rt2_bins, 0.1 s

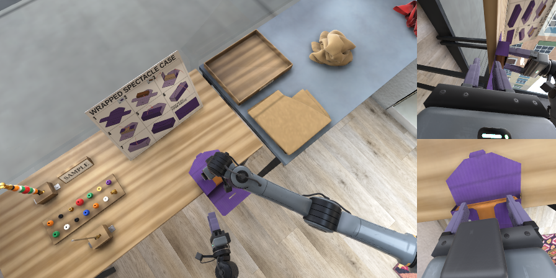R 754 -160 869, 14 -4 -99, -31 -95 0, 83. L 654 0 818, 74 -63 -26, 9 -29 95, 29. Base. Camera 657 19 1872, 18 -27 -95, -83 -55 0

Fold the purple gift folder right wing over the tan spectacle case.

0 127 127 128 128 128 128 30 123 129 113 121 125 135 67 128 128 128
